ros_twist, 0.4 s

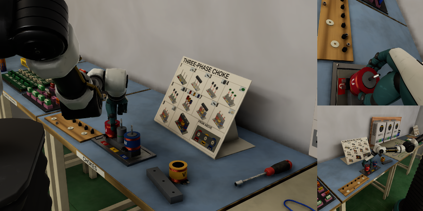R 654 -298 73, 1 2 -100, 100 1 1, 47, tips 15 15 124, 24 77 125, 7 77 125, -10 43 56, -22 42 51. Base. Camera -737 -308 663, 93 -10 -35, -12 -99 -1

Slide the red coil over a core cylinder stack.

twist: {linear: {x: -0.001, y: 0.000, z: -0.003}, angular: {x: 0.00, y: 0.00, z: 0.00}}
gripper: {position: 0.052}
thumb: {thumb_x: -0.003, thumb_y: -0.068, thumb_z: 0.013}
index: {index_x: 0.004, index_y: 0.039, index_z: 0.006}
middle: {middle_x: 0.000, middle_y: 0.037, middle_z: 0.009}
ring: {ring_x: 0.000, ring_y: 0.000, ring_z: 0.000}
little: {little_x: 0.000, little_y: 0.000, little_z: 0.000}
cmd_vel: {linear: {x: 0.000, y: 0.000}, angular: {z: 0.000}}
